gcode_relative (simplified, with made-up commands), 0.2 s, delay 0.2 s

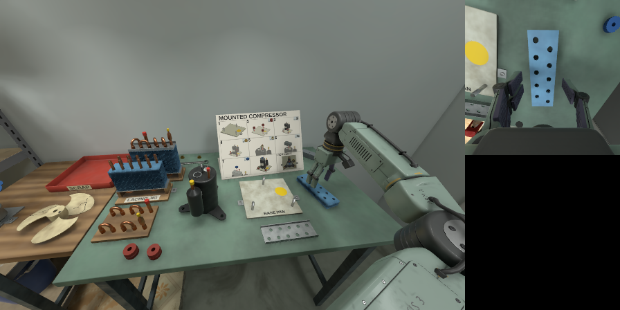R 803 -175 68, 0 0 -100, 60 -80 0, 72. Base. Head 17 33. Camera 241 26 492, 81 24 -54, 29 -96 0

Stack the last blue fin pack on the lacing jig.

G91 G1 X-0.1 Y0.2 Z-17.6 A0.1 B-0.2 C-0.2 S72.5
